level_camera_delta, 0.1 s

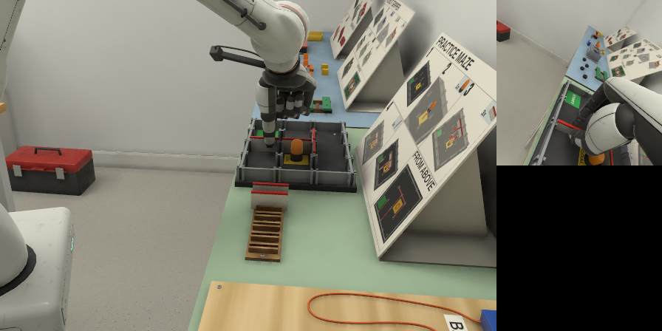R 51 393 1022, -5 100 9, 23 -7 97, 0, tips 22 53 176, 24 77 178, 9 64 89, -15 61 79, -31 59 73. Camera 442, 0 41 91, 100 -1 0

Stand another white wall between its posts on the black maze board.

R500500500t500497500i499503500m500500500r500500500l501500501
